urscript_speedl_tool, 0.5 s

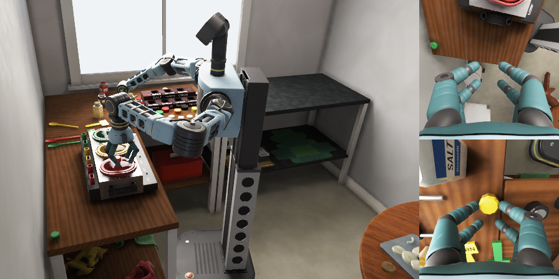R -428 992 1884, 0 100 0, 37 0 -93, 29, tips 19 -22 131, 19 23 131, -19 19 130, -19 -19 130. L -273 735 1116, 1 100 0, 86 -1 51, 31, tips 18 23 131, 19 -24 131, -19 -23 131, -19 23 131. Base. Camera 1013, 3 49 87, 100 -6 0

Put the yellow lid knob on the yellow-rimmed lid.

speedl(in_tool([0.001, 0.000, -0.004, 0.00, 0.00, 0.00]), a=5) # right
rq_move(236) # right
set_thumb([-0.001, 0.074, -0.044]) # right
set_index([0.000, -0.105, -0.079]) # right
set_middle([0.000, -0.096, -0.066]) # right
set_ring([0.000, 0.097, -0.068]) # right
speedl(in_tool([0.000, 0.000, 0.000, 0.00, 0.00, 0.00]), a=5) # left
rq_move(184) # left
set_thumb([0.000, 0.000, 0.000]) # left
set_index([0.000, 0.000, 0.000]) # left
set_middle([0.000, 0.000, 0.000]) # left
set_ring([0.000, 0.000, 0.000]) # left
set_base([0.000, 0.000, 0.000])
